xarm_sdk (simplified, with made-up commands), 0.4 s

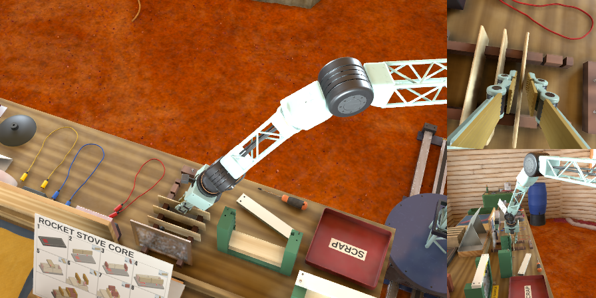R 1007 505 62, 45 0 -89, -1 -100 0, 20. Base. Camera 539 1312 1822, 20 -51 -84, -93 -36 0
arm.set_servo_cartesian([1006.7, 504.9, 61.6, 180.0, -26.6, -0.4])
arm.set_gripper_position(97)
base.move(0.0, 0.0, 0.0)

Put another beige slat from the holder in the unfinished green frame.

arm.set_servo_cartesian([1006.7, 504.9, 61.6, 180.0, -26.5, -0.4])
arm.set_gripper_position(0)
base.move(0.2, 0.1, 0.0)
